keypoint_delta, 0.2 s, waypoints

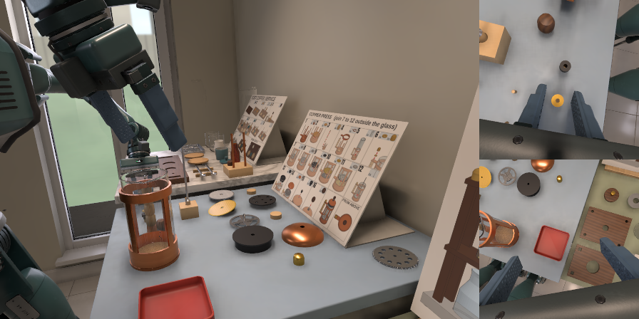R -118 55 376, 30 90 31, 73 -1 -68, 107. L -304 312 856, 15 86 -50, -96 -1 -29, 35. Base. Camera 367, -1 24 97, 100 6 0

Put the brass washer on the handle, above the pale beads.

R500500500 L497513501 B500500500
